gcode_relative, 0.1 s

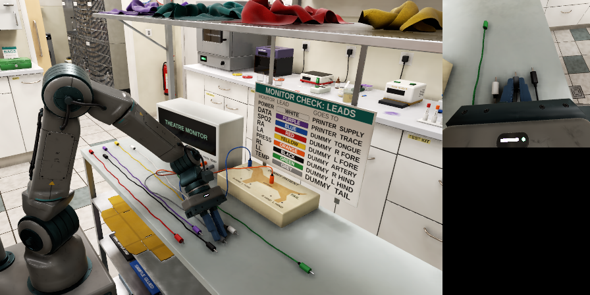R 414 -269 876, 2 -70 -71, -100 -2 0, 12. Base. Camera -21 -827 1437, 56 72 -40, 79 -61 1

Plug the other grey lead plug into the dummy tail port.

G91 G1 X1.6 Y0.0 Z6.3 A1.8 B-0.1 C-1.4 S0.0
